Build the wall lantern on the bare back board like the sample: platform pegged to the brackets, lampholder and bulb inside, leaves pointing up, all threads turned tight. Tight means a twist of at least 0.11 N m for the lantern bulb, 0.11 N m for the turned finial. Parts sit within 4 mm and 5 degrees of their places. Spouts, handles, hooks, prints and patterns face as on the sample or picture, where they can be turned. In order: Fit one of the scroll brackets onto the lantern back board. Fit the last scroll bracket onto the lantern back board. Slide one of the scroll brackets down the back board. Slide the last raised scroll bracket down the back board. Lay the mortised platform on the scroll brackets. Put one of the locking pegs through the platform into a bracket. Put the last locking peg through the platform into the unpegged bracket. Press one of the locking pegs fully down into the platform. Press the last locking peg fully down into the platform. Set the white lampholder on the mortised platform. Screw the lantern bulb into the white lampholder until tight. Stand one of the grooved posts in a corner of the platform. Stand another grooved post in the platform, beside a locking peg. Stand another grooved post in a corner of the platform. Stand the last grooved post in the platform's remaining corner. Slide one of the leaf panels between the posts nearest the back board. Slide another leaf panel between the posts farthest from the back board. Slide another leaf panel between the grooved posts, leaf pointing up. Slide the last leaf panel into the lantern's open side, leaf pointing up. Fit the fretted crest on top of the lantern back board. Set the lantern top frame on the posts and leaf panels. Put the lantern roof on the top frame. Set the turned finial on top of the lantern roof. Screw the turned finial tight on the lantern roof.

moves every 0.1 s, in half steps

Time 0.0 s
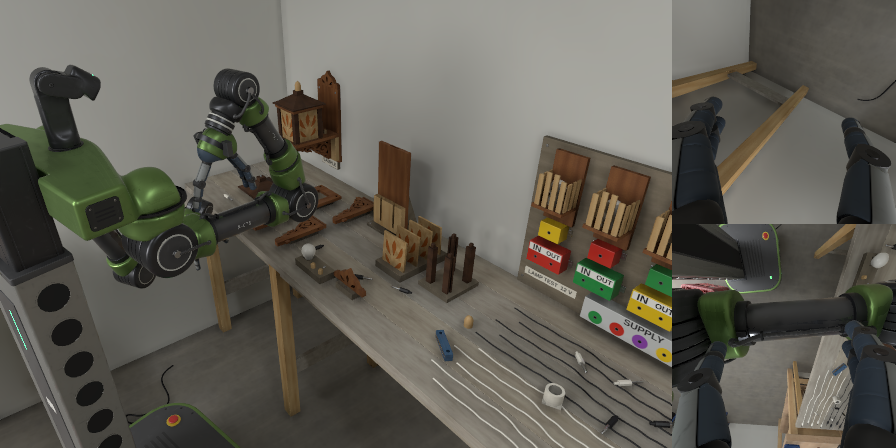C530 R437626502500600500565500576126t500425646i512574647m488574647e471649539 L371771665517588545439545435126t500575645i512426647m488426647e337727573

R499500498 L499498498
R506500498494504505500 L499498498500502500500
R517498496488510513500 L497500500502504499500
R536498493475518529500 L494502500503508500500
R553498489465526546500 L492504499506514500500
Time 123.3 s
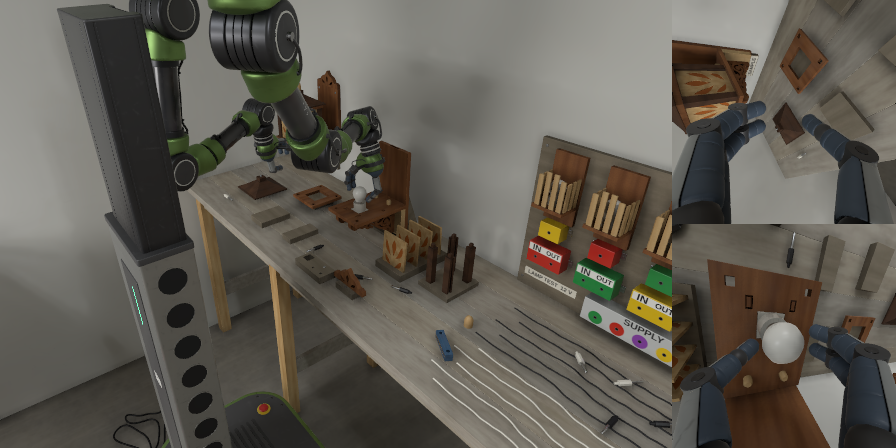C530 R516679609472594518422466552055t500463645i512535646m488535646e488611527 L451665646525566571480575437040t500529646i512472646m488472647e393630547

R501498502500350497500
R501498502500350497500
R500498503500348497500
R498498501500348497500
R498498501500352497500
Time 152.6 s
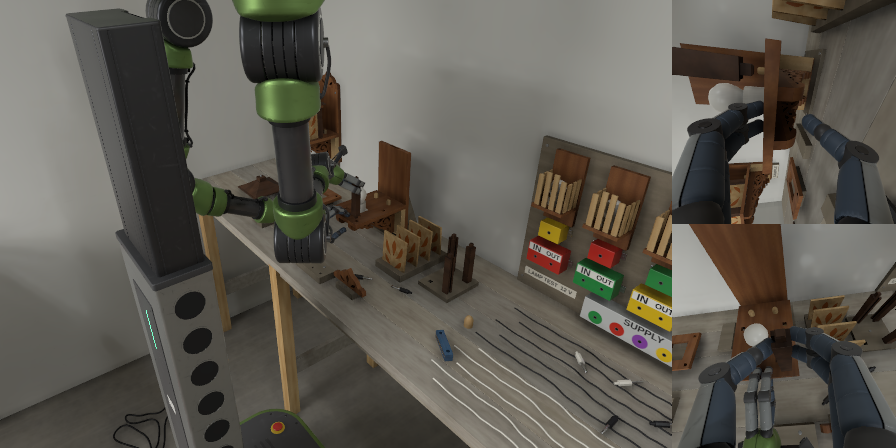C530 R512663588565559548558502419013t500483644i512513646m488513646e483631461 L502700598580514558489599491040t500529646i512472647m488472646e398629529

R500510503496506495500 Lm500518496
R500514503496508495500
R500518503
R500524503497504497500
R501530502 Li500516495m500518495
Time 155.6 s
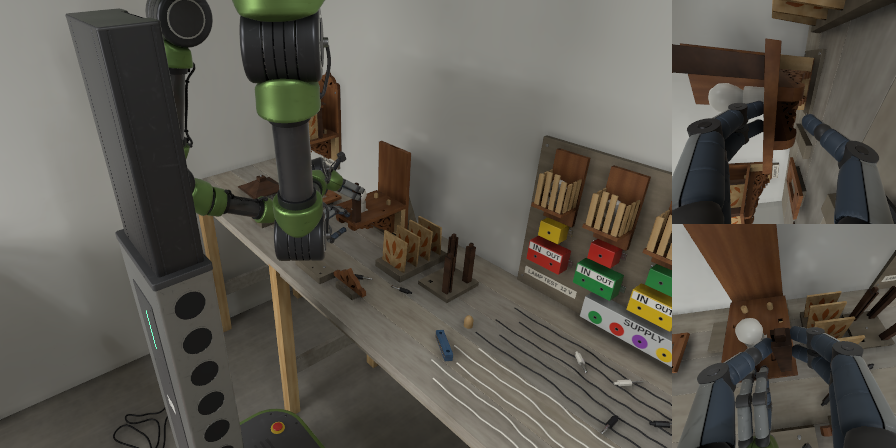C530 R512669588568558544555499417016t500481644i512514647m488514646e483631463 L502700598580514558489599491040t500529646i512472646m488472646e398629529

Rt500497500i500504500m500504500
Rt500490501i500512500m500511500
Rt500491501
Rt500495501
hold
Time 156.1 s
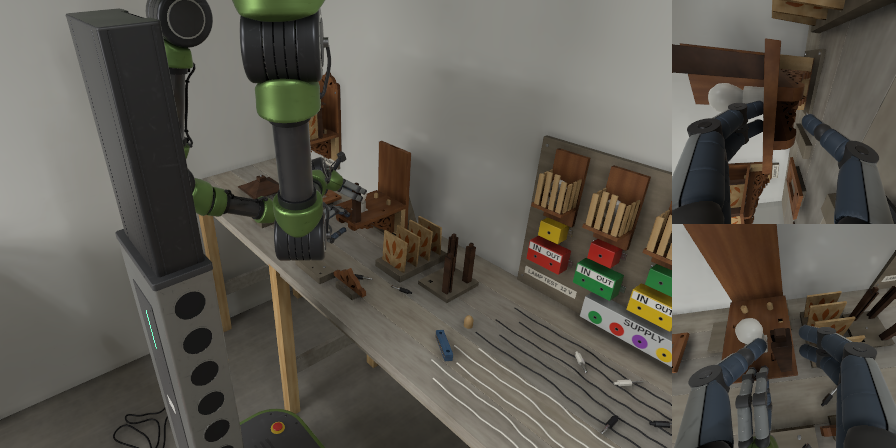C530 R512669588568558544555499417035t500472645i512525646m488524646e483631463 L502700598580514558489599491040t500529646i512472647m488472646e398629529

R501496502t500498500i500504500m500504500 Li500515496
R501474502
R503448500t500498500 Lm500517496
R508428501
R523424499500500503500
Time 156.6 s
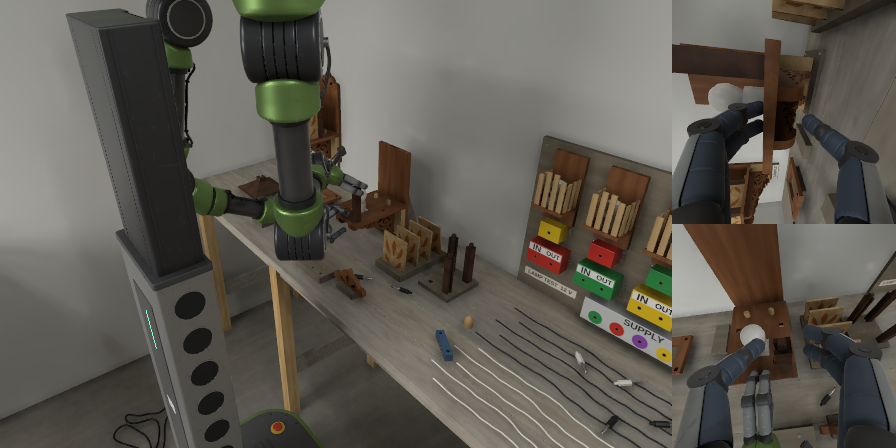C530 R512664588568558544555499417042t500470645i512529647m488529646e483631463 L502700598580514558489599491040t500529646i512472647m488472646e398629529

R552440493500498503500
R585464480
R618496462500496500500
R639520444
R648540434500496500500
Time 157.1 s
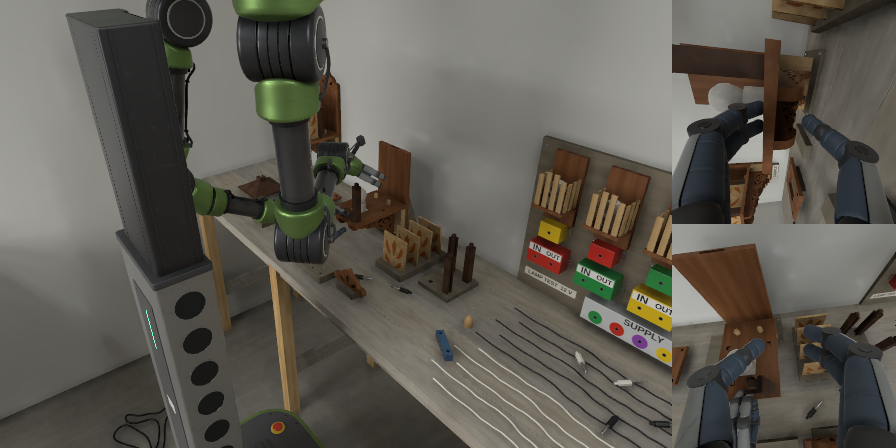C530 R528656584567559546557499418042t500470645i512529647m488529646e484631460 L502700598580514558489599491040t500529646i512472647m488472647e398629529

R650552427
R648562426500496500500
R646570428
R644578435
R642586442502498499500
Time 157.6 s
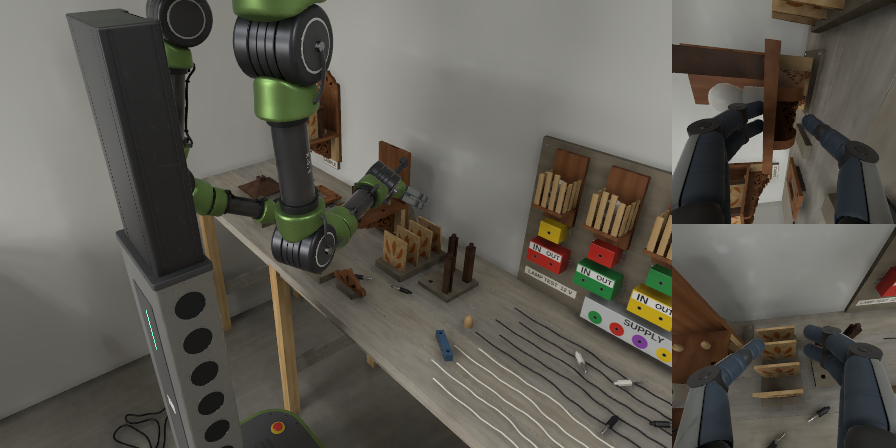C530 R556668570565560547559500419042t500470645i512529647m488529646e485631456 L502700597580514558489599491040t500529646i512472647m488472647e398629529

R636592452
R626596463500498500500 Li500516496
R605586476
R582570485
R552544493500500500500
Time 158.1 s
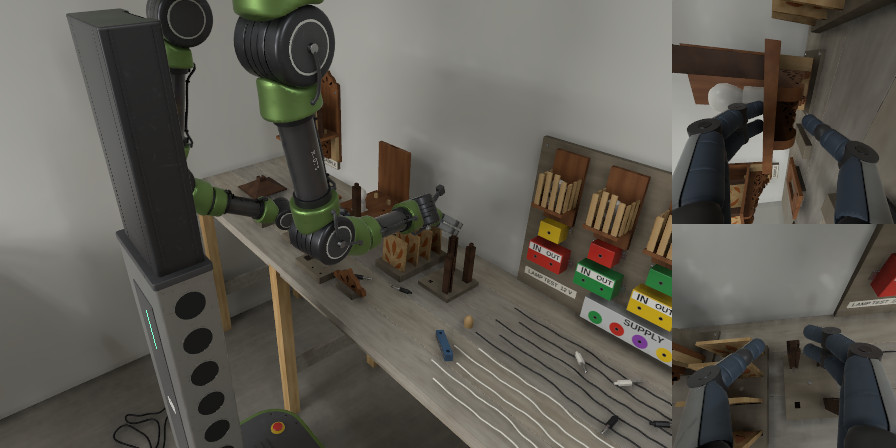C530 R579685563565559548560500420042t500470645i512529647m488529646e494630463 L503700598580514558489599491040t500529646i512472647m488472647e398629529

hold
hold
hold
Lm500518495
hold
R498506501t500504500i500496500m500497500
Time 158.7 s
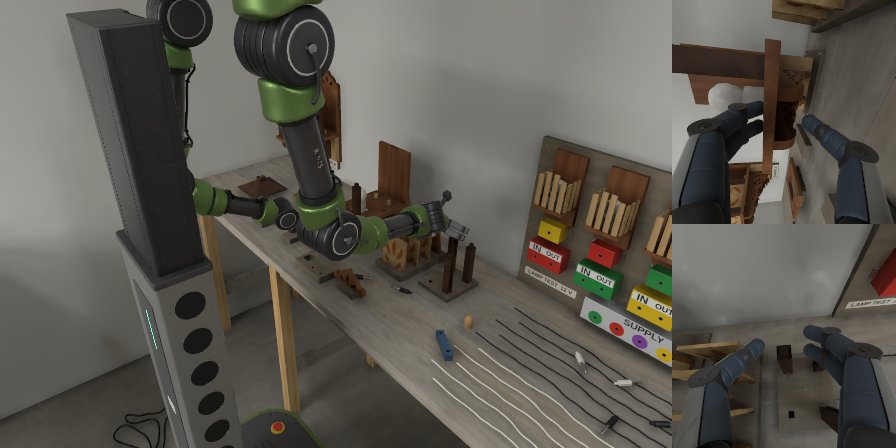C530 R582688563565559548560500420042t500470645i512529647m488529646e497629465 L503700598580514558489599491040t500529646i512472647m488472646e398629529

R500528503i500495500m500496500
R498554504t500504500
R501564504t500504500i500495500m500496500
R500562503t500504500i500495500m500496500
R500542500t500504500i500495500m500496500
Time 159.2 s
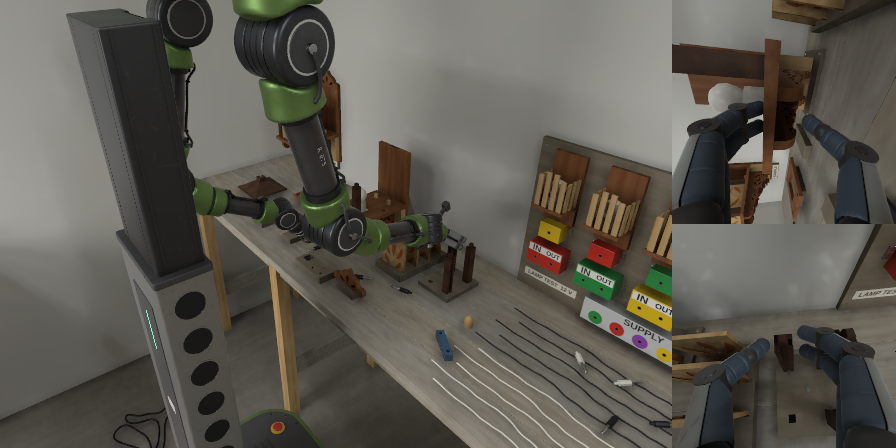C530 R582697563565559548560500420029t500476645i512522647m488523646e500629468 L503700598580514558489599491040t500529646i512472647m488472646e398629529

R500524500t500504500i500495500m500496500
Rt500504500i500495500m500496500
Rt500504500i500495500m500496500
Rt500504500i500495500m500496500
Rt500504500i500495500m500496500
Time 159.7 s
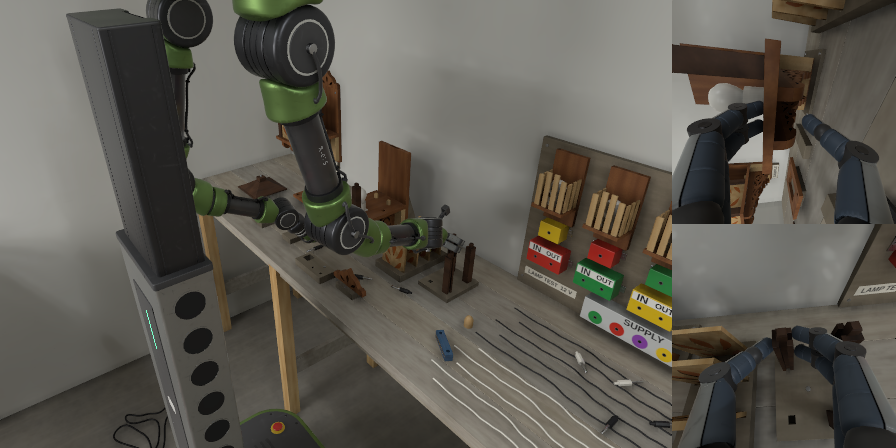C530 R582699563565559548560500420019t500481645i512516647m488518646e501628469 L503700598580514558489599491040t500529646i512472647m488472646e398629529

Rt500499500i500499500m500496500
Rt500499500m500496500
Rt500506498i500494498m500497499
Rt500519492i500485494m500489496
Rt500529485i500478490m500482491
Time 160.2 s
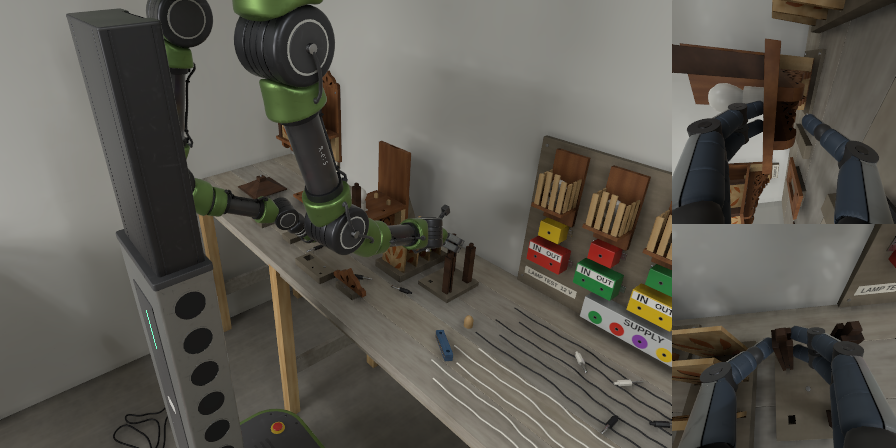C530 R582699563565559548560500420015t500482645i512515647m488516646e501628469 L503700598580514558489599491040t500529646i512472647m488472646e398629529

Rt500530484i500476489m500478490
R501496502t500528485i500475488
R500478503t500527486m500478490
R500454503
R497424505
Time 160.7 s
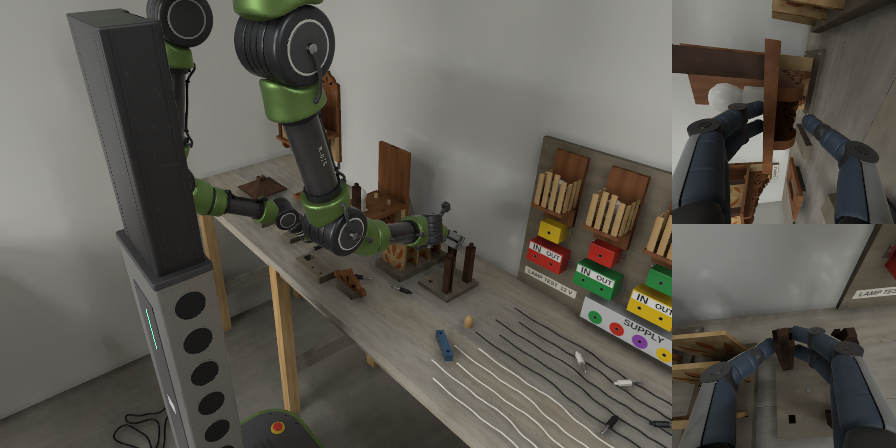C530 R582695563565559548560500420013t500485644i512515646m488516646e500628468 L503700598580514558489599491040t500529646i512472647m488472646e398629529

R492398509
R483374520
R467362536
R449362557
R430376575
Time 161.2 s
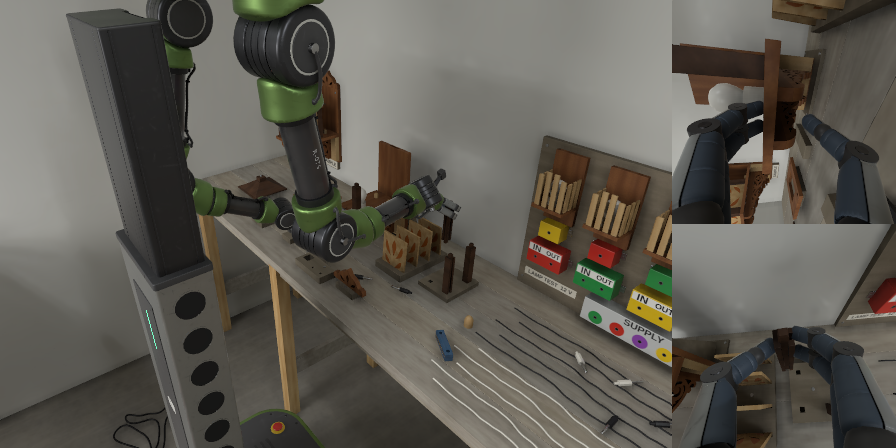C530 R577672569564559548560500420013t500485644i512515646m488516646e495630464 L503700597580514558489599491040t500529646i512472647m488472646e398629529

R412400594500502500500
R398422606
R388446615
R380464618500502500500 Lm500518496
R377478621
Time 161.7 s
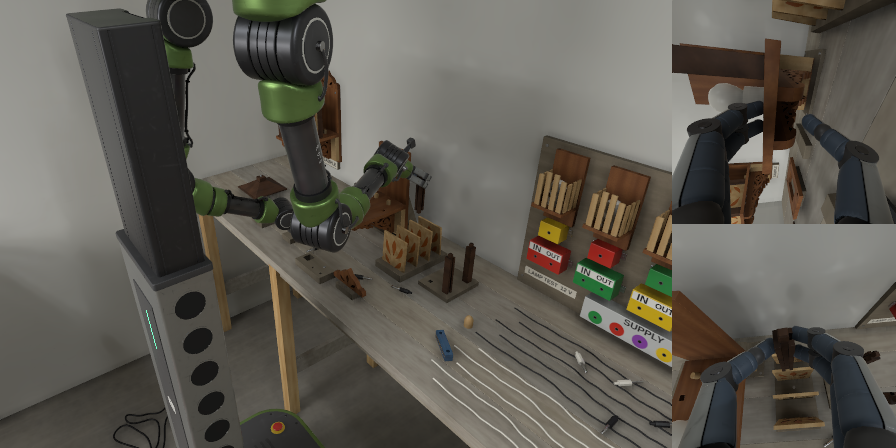C530 R557658589565559547559499419013t500485644i512515646m488516646e493629471 L502700598580514558489599491040t500529646i512472647m488472647e398629529

R374488621500502500500
R374494621503502500500
R373500619503504500500t500526487m500477489
R375504618
R375506615
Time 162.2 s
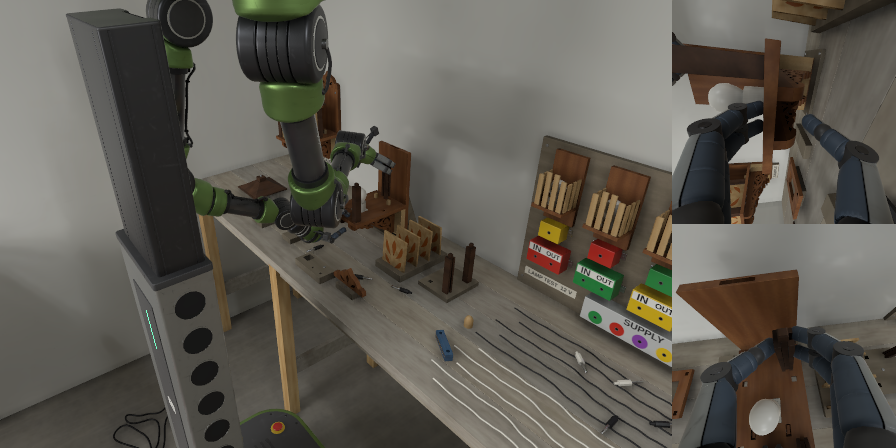C530 R534658612567559546557500418013t500484644i512515646m488515646e490625486 L502700598580514558489599491040t500529646i512472647m488472647e398629529

R386510603500502500500 Lm500518495
R401516587500504500500
R431528561 Li500516495
R457536536
R480530517
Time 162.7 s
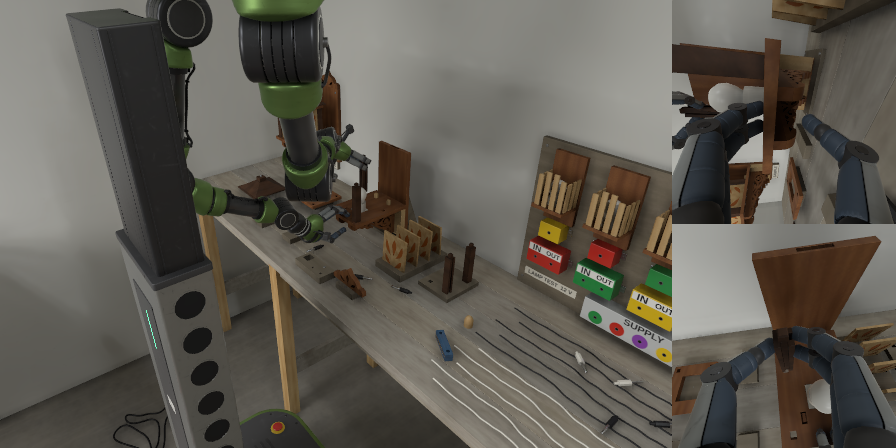C530 R518662626568559544555499416013t500484644i512515646m488515646e486618501 L502700598580514558489599491040t500529646i512472646m488472646e398629529

hold
Li500516496
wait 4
R502502499
R503502497
Li500516497
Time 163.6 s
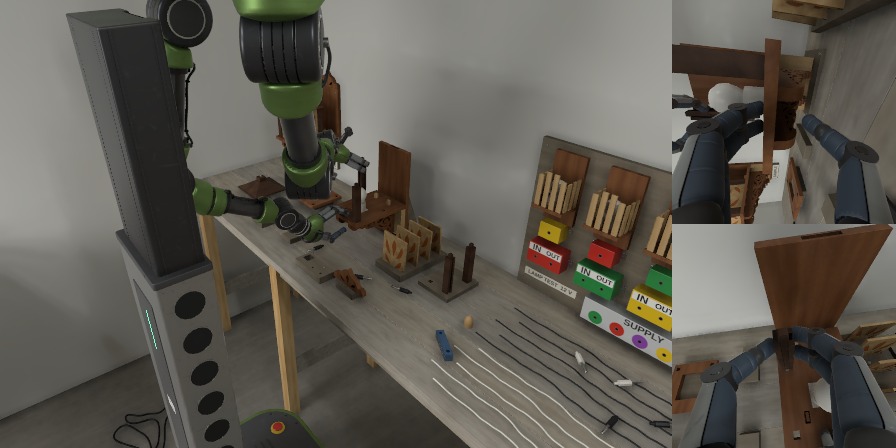C530 R517664626568559544555500416013t500484644i512515646m488515646e485617502 L502700598580514558489599491040t500529646i512472646m488472646e398629529

hold
hold
hold
R500506503499504498500
R500514503497506497500i500474487
R497524503
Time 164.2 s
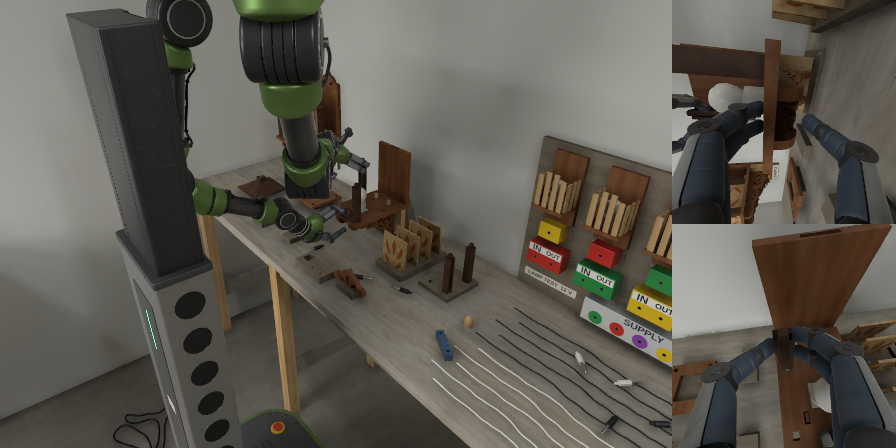C530 R517665626569558543554499416013t500484644i512515646m488515646e485616503 L502700598580514558489599491040t500529646i512472647m488472646e398629529

R498532501
R500538500
R502540499
R502538496
hold
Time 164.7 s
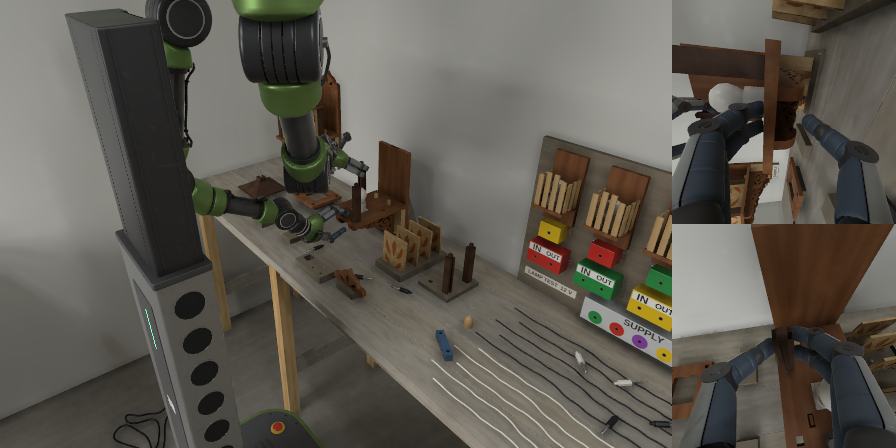C530 R517668627570557543553498415013t500484644i512514646m488515646e485615505 L502700597580514558489599491040t500529646i512472647m488472646e398629529

R503518495497502503500
R504498499
Li500516496
hold
R502492499
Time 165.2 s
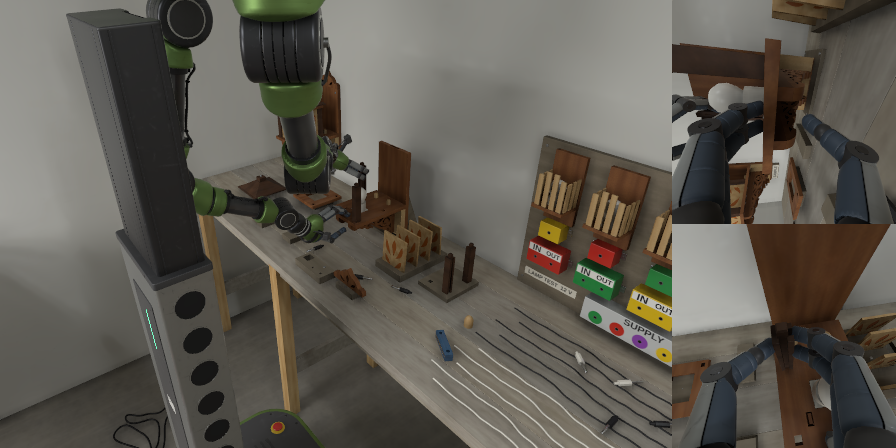C530 R517670627570559541552498415013t500484644i512514646m488515646e485615505 L502700598580514558489599491040t500529646i512472647m488472646e398629529

Lm500518496
hold
hold
R500500500t500520491i500480491m500482492
Rt500507498i500493498m500494498
R502502499t500499500i500501500m500501500 Li500516495
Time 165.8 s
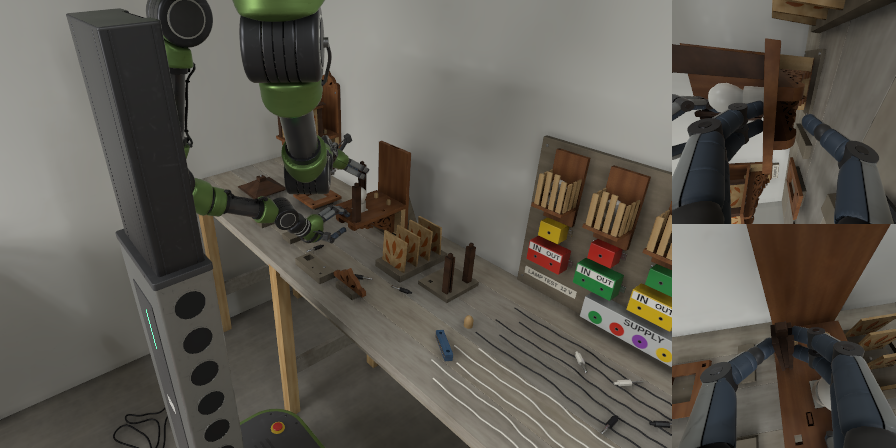C530 R517669627570558541552498415014t500484644i512514646m488515646e485615505 L502700598580514558489599491040t500529646i512472647m488472647e398629529

Rt500498500i500502500m500502500
Rt500497500i500503500m500503500 Lm500518495
Rt500497500i500504500m500504500
Rt500490500i500510500m500509500
hold
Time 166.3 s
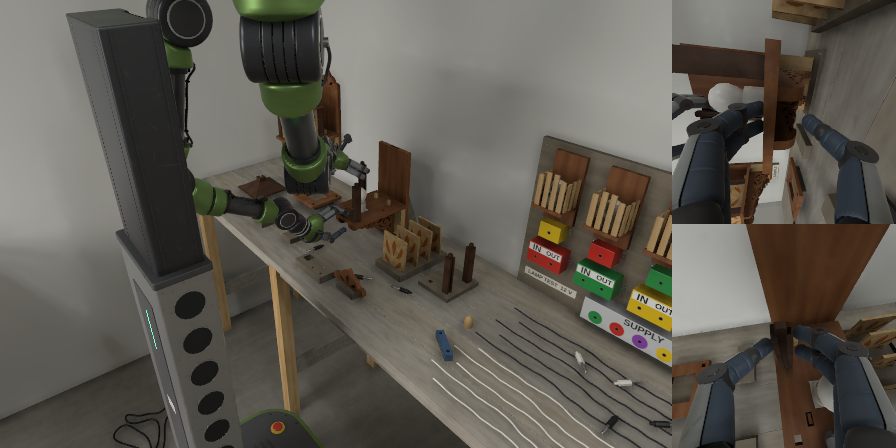C530 R517670626570558541552498415022t500480645i512518647m488519646e485615505 L502700598580514558489599491040t500529646i512472646m488472647e398629529

Rt500494501 Li500515496
hold
R500498500
R500482500
R500462500
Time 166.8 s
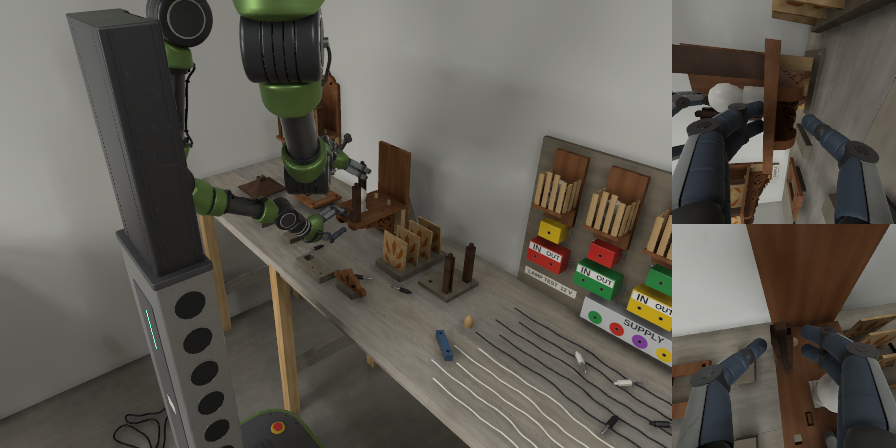C530 R517669626570559541552498415037t500472646i512527647m488526646e485615505 L502700598580514558489599491040t500529646i512472646m488472647e398629529

R500450500
R502446499
R502460499
hold
hold
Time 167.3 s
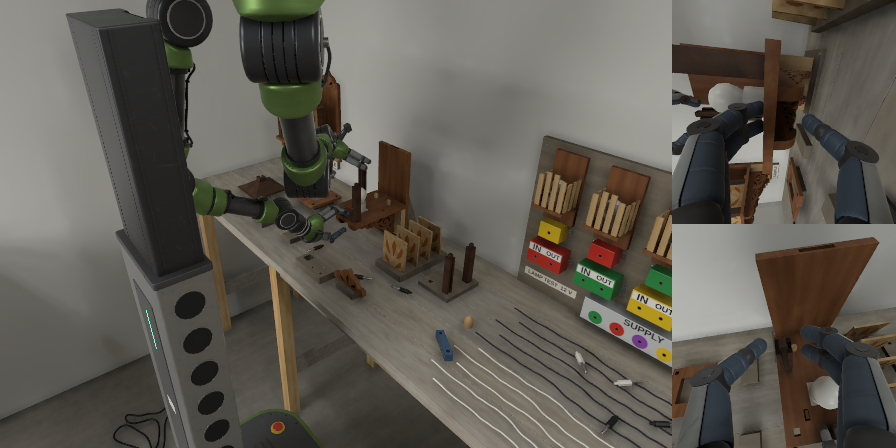C530 R517661626570559541552498415037t500472646i512527647m488526646e485616503 L502700598580514558489599491040t500529646i512472646m488472647e398629529

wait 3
Li500515497
Re500508500 Le497506500
R503498500e502516499 Le493512498
Re500524497 L495514497e490520495
Re500530497 Le488526495
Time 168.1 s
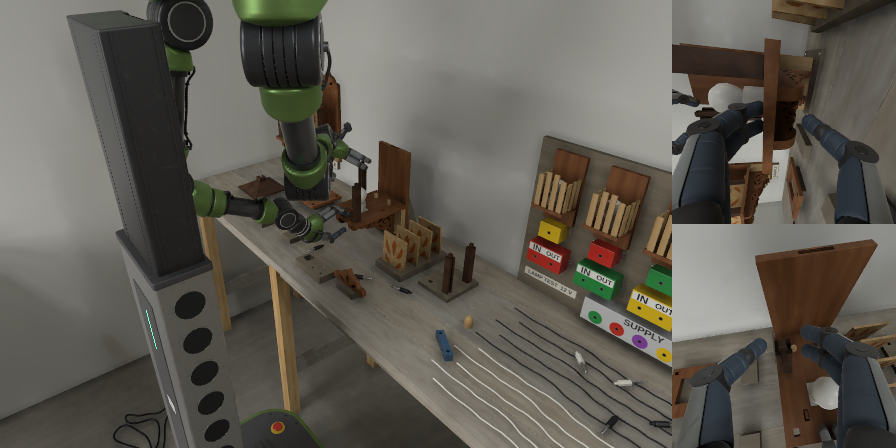C530 R517660626570558541552498415037t500472646i512527647m488526646e485618503 L502700598580514558489599491040t500529646i512472647m488472647e397630528

Re500536497 Le485530492
Re500542497 Le484536493
Re500548497 L496514495498498504500e482540492
Re499552498 Le481546490
Re500556500 Le481548490
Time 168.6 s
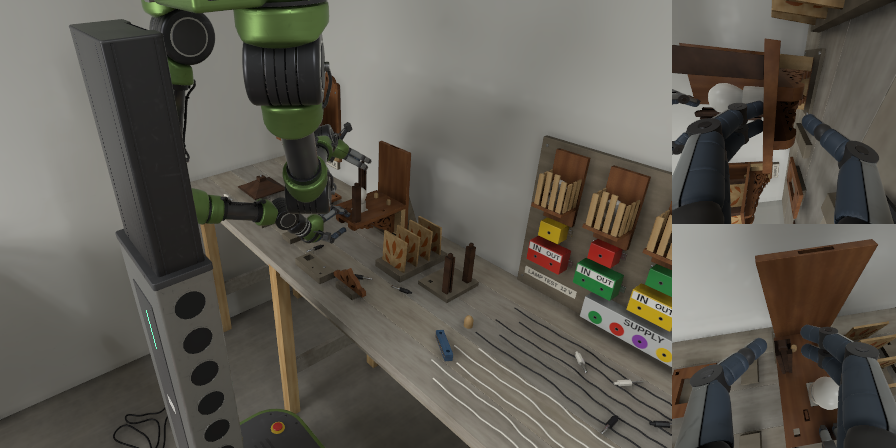C530 R517660626570559541552498415037t500472646i512527647m488526646e485626502 L502700598579515559488599491040t500529646i512472647m488472647e394637527

R500498500e498556501 Li500516496e482550489
Re500556503 Le482550489
Re501556504 Le484552490
Re500556506 Le485552489
Re501556507 Le487554490
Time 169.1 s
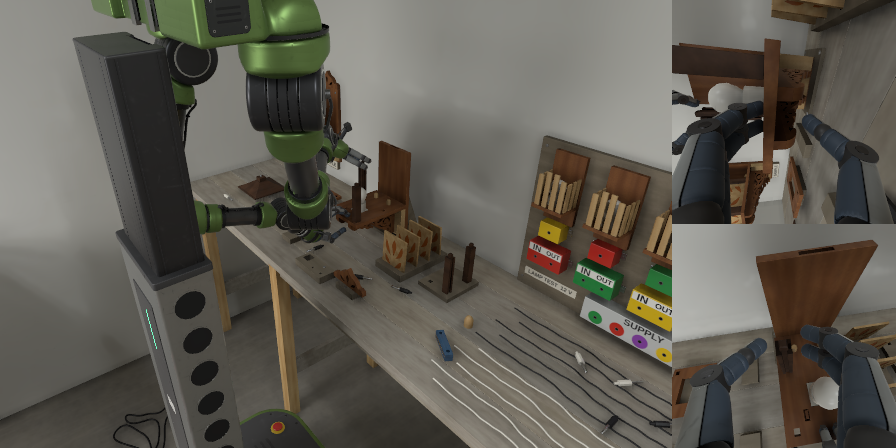C530 R517660627570559541552498415037t500472646i512527647m488526646e485637503 L502700598579515559488599491040t500529646i512472647m488472647e390646525

R502500499e501554507 Le487554490
Re501554510 Le488554492
Re501552510 Le488554492
R502500499e499550511 Le491554492
Re501546510 L495516497e492550494
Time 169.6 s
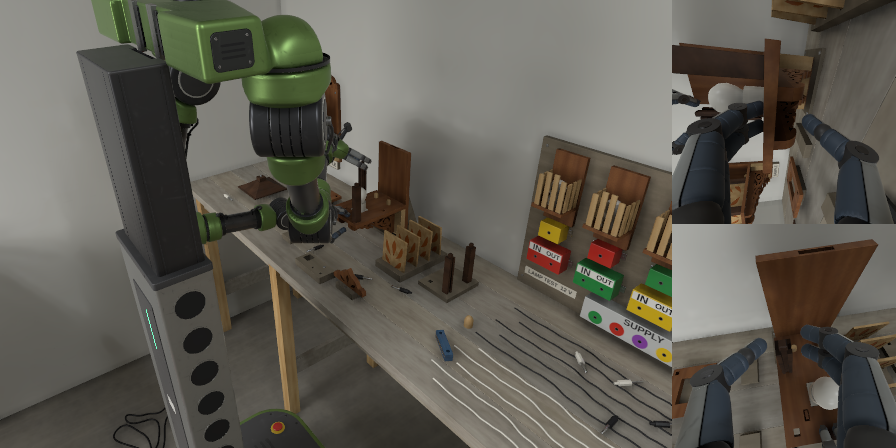C530 R517660627570559541552498415037t500472646i512527647m488526646e485647504 L502700598579515559488599491040t500529646i512472647m488472647e388657523

Re501538510 Le493542495
Re499532508 Le496536495
R502502499e501526507 Le497528497
Re500520506
hold
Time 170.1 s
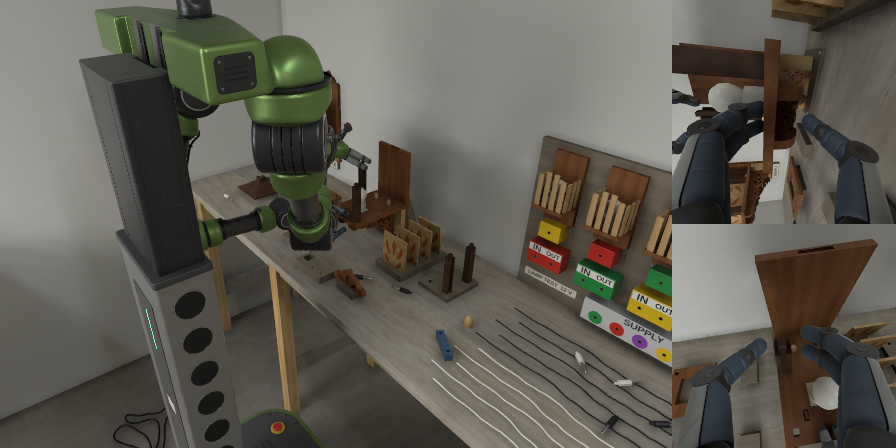C530 R517661626570559541552498415037t500472646i512527647m488526646e485653506 L502700598579515559488599491040t500529646i512472647m488472647e387664523

hold
hold
hold
R515484511498498494500t500498500i500502500m500503501
R531466526494494484500 Lm500517495
R549444545488486468500i500502500
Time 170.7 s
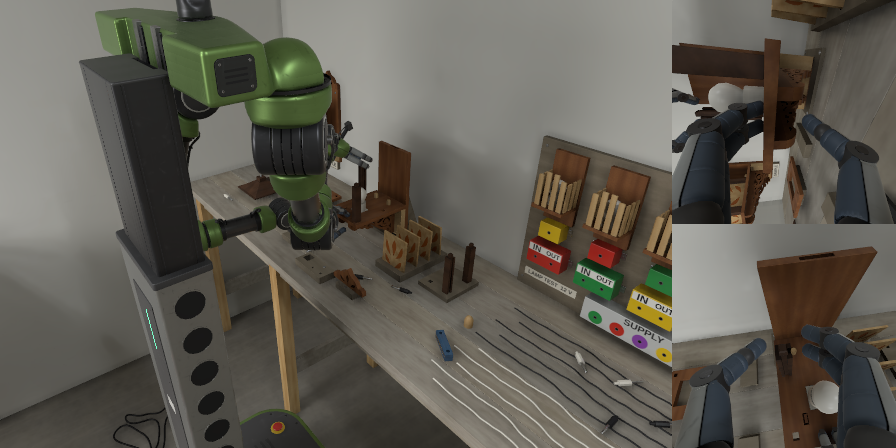C530 R519659628571557541553496415040t500471646i512528647m488528647e485653508 L502700598579515559488599491040t500529646i512472647m488472647e387664523

R559432557481476450500m500501500
R558428558477470436500
R548432553472464427500
R532442544470462425500
R519452534469460424500
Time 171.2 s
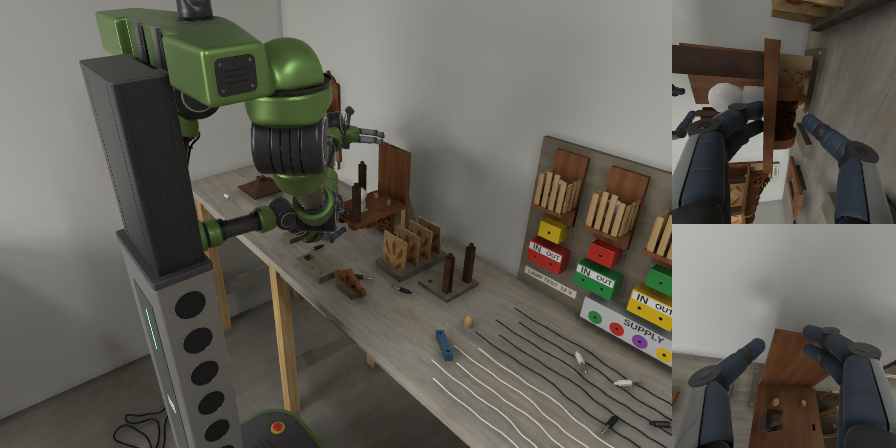C530 R528647638580537548559466427041t500470646i512529647m488529647e488645516 L502700598579515559488599491040t500529646i512472647m488472646e387664523

R509462526466460424500
R503470519466458424500
R496476514465458425500
R492480509465456425500
R490484503464456428500
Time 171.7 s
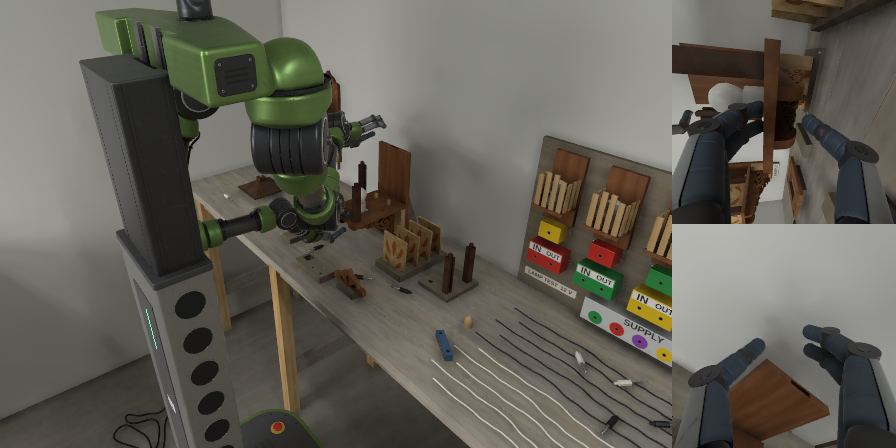C530 R530639643576509564548425455041t500470646i512529647m488529647e489646516 L502700598579515559488599491040t500529646i512472647m488472647e387664523

R489486502463456429500
R487488498463454429500
R488490495461454430500
R487494490460452432500
R485494489460452432500
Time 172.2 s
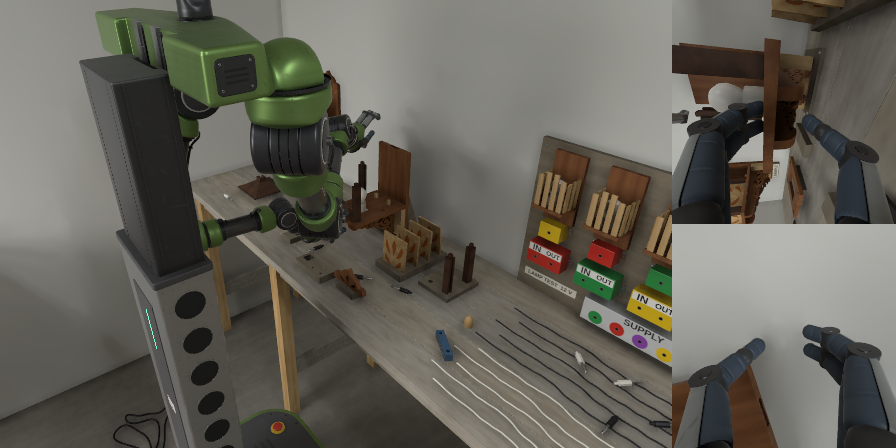C530 R527636643551496586511401489041t500470646i512529647m488529647e490649512 L502700598579515559488599491040t500529646i512472647m488472647e387664523

R485498486458452433500
R485498486458450433500
R486500483457450434500
R486502483455448436500
R487504479454448437500
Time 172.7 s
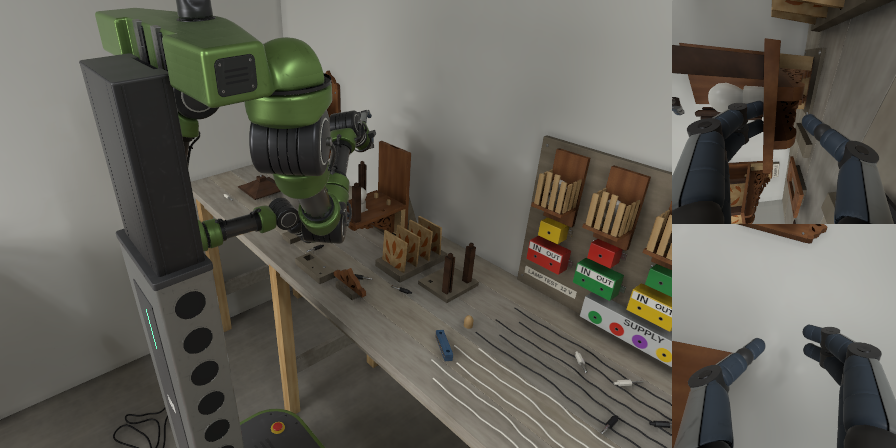C530 R523636641520506598467406513041t500470646i512529647m488529647e493650510 L502700598579515559488599491040t500529646i512472647m488472647e387664523

R487504479455448438500
R489506478454448440500
R490508479454446440500
R492510478452446441500
R492510478452444444500
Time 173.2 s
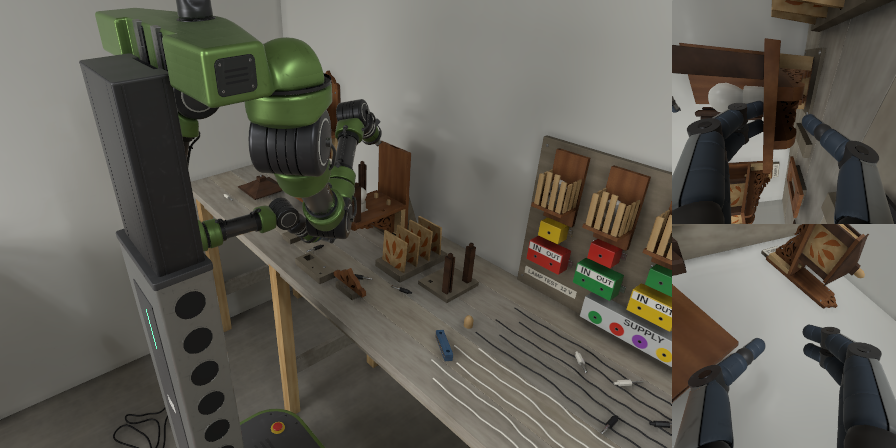C530 R520638637494533594428433518041t500470646i512529647m488529647e496648513 L502700598579515559488599491040t500529646i512472647m488472647e387664523

R493512480450444445500
R495514478449444446500
R496516480449444446500
R496518480447444448500
R497522481447442450500
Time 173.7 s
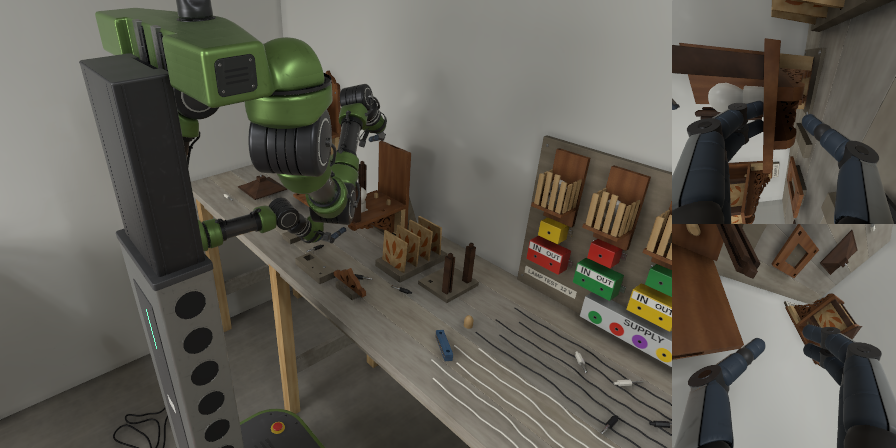C530 R519642633480566572405468503041t500470646i512529647m488529647e498641519 L502700598579515559488599491040t500529646i512472647m488472646e387664523

R496524483447442450500
R497526484446440452500
R498530486444440453500
R498532489444440456500
R501536492445442457500
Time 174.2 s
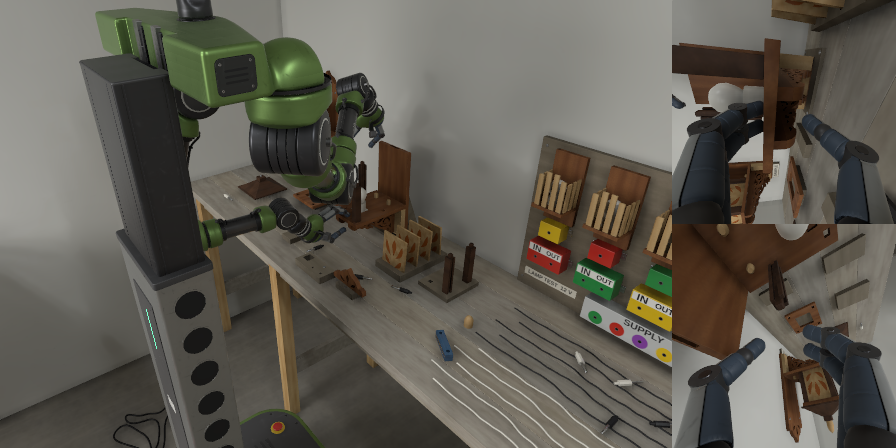C530 R518648629484592536404494472041t500470646i512529647m488529647e497632527 L502700598579515559488599491040t500529646i512472647m488472647e387664523

R498536494446442459500
R497540497450446464500
R499550498462458472500
R500562497473472481500
R500578497 Li500516495
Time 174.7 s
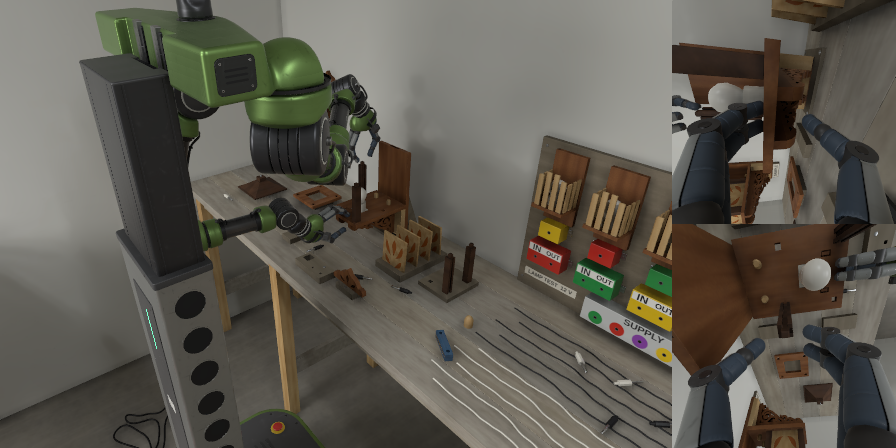C530 R518657628499600503418501443041t500470646i512529647m488529647e494623533 L502700598579514559488599491040t500529646i512472647m488472646e387664523

R502586499
R502592499499498498500
R502594499
R502588499 Li500516496
R502578499
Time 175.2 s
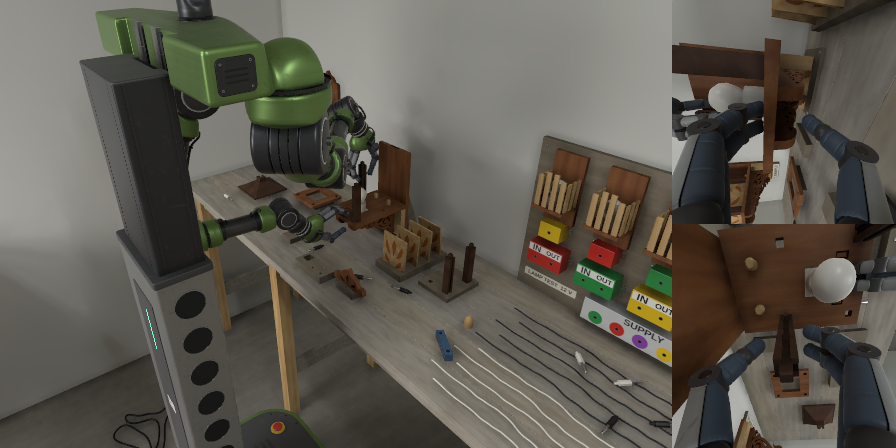C530 R519672628501600500420501440041t500470646i512529647m488529647e493625532 L502700598579515559488599491040t500529646i512472646m488472646e387664523

R502552499
hold
hold
hold
hold
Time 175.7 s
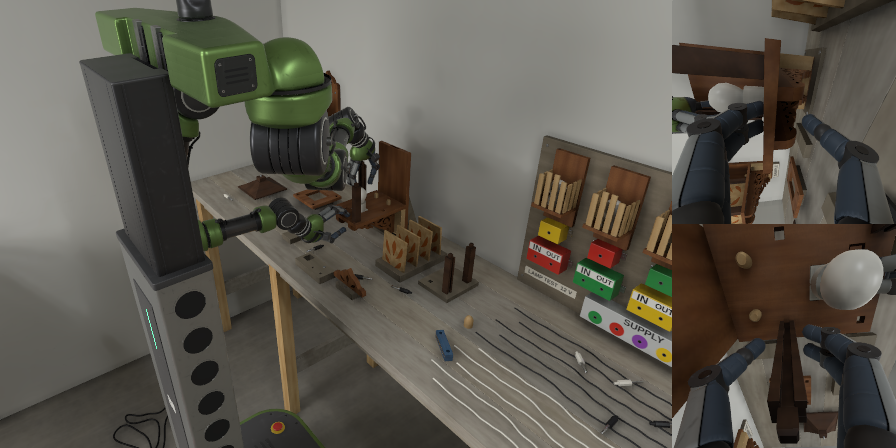C530 R519680628501600500420501440041t500470646i512529647m488529647e493626532 L502700598579514559488599491040t500529646i512472646m488472646e387664523

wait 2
R500500497
R500506497 Li500516497
R500516497
R500526497
R500532500 Lm500516496
R500534500
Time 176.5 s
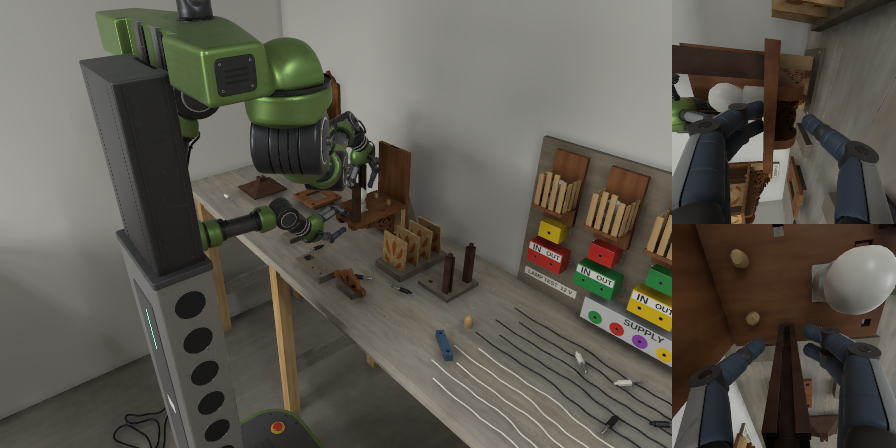C530 R519684628501600501420501440041t500470646i512529647m488529647e493626532 L502700598579514559488599491040t500529646i512472647m488472646e387664523

R500534500 Li500516496
R499536496
hold
hold
hold
R502516493
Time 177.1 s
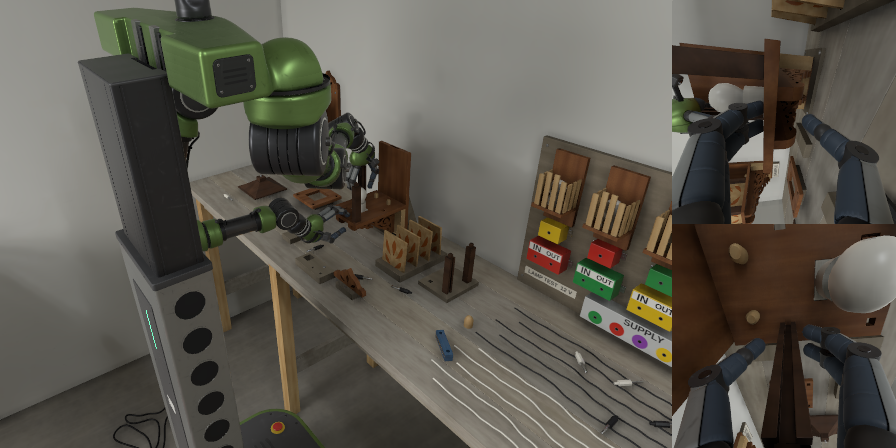C530 R519685629501600502420502440041t500470646i512529647m488529647e493625532 L502700597579515559488599491040t500529646i512472647m488472647e387664523

R502502493
R502482493
R500458494
R500426497
R499398498
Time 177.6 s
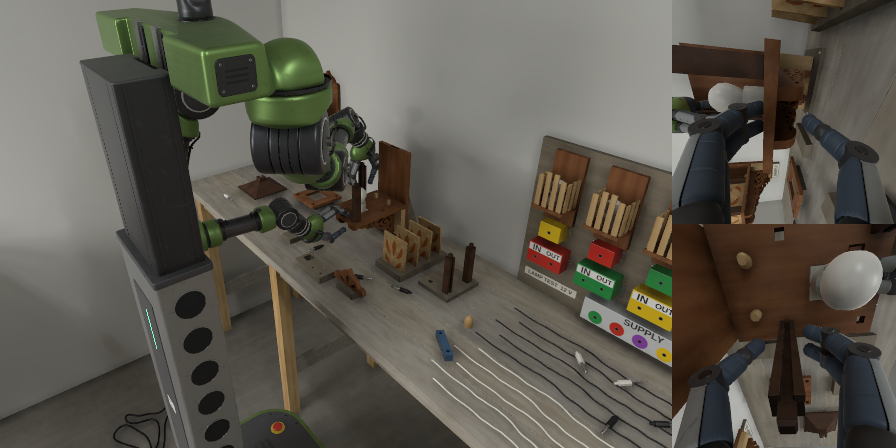C530 R519678628501600500420501440041t500470646i512529647m488529647e493626532 L502700598579515559488599491040t500529646i512472647m488472647e386664522

R497386497 Li500516495
R499384498
R499396498
R499416498
R500446497
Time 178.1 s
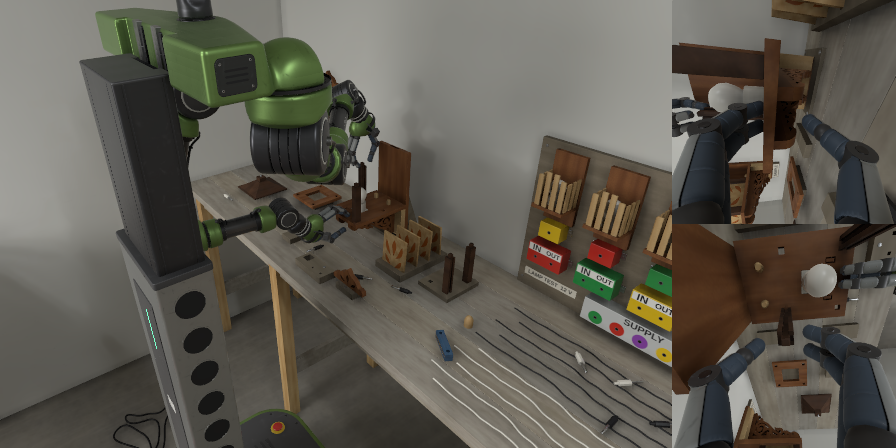C530 R519659628501600501420501440041t500470646i512529647m488529647e494623534 L502700598579515559488599491040t500529646i512472646m488472647e387664523

hold
R500488497
hold
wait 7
R499498498 L496518495i500516496
R499494498
